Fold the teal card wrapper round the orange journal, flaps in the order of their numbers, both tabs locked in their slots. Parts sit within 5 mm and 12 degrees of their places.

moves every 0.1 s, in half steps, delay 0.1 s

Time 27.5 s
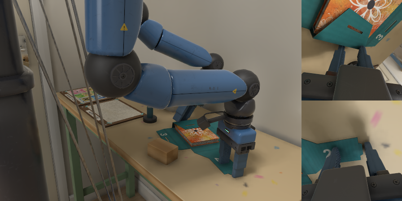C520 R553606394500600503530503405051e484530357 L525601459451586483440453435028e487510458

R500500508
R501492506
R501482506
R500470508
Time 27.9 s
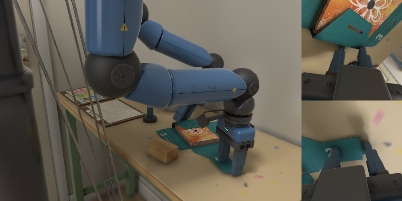C520 R553605395499600504530504405051e484530357 L525601459451586483440453435028e487510458

R498460511
R496452517
R495448524
R493446530
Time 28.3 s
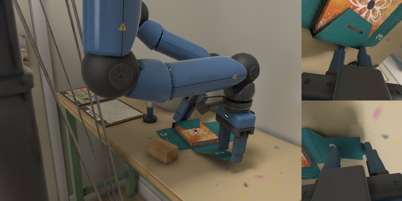C520 R552595396499600504530504405051e483530356 L525601459451586483440453435028e487510458

R492448535
R489452542
R490458544
R494474528
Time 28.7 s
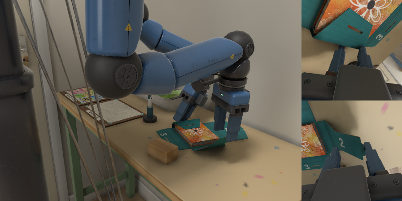C520 R550584404499600504530504405050e485530356 L525601459451586483440453435028e487510458

hold
R503500503500500500500
R502502501500500500464
hold
hold
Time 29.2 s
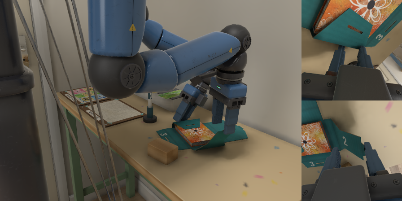C520 R549582406499600504530504405050e486530356 L525601459451586483440453435028e487510458

hold
hold
hold
hold
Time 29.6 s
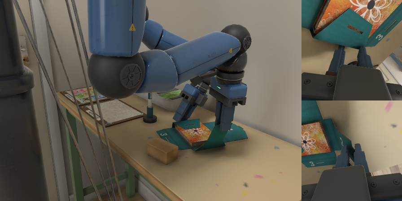C520 R549582406499600505530504405014e486530356 L525601459451586483440453435028e487510458

hold
R506490499
R509480496498500500486
R508484498
hold
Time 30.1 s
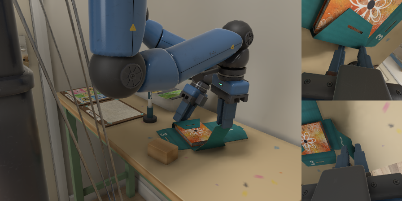C520 R550579405499600504530504405014e486530356 L525601459451586483440453435028e487510458

hold
hold
hold
R502504500498500500500
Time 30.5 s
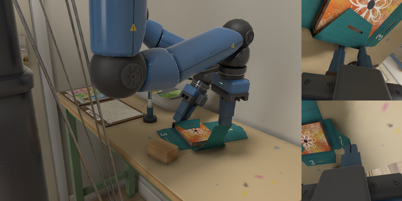C520 R550579405499600504530504405000e487530357 L525601459451586483440453435028e487510458

R506510490485500495500
R509518479471500490500
R511522477464500488500
R511522477462500488500
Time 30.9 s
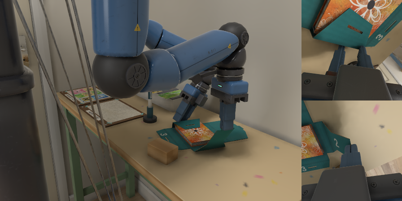C520 R551581402504599489530489405000e488530357 L525601459451586483440453435028e487510458

R511524479462500488500
R509526479462500488500
R510528481462500488500
R508530484464500488500
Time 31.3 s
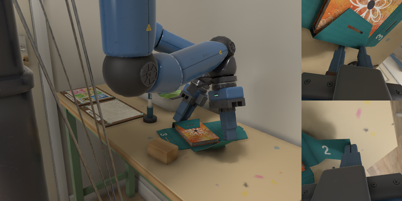C520 R553587397513591461528459413000e491530360 L525601459451586483440453435028e487510458

R507530486464500488500
R507530488464500488500
R508532490464500488500
R506532492467500489512
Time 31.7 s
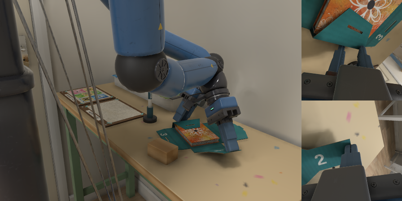C520 R554593393521575438523434428000e496530366 L525601459451586483440453435028e487510458

R505522497480500492500
R502510501493500497500
R502504501
hold
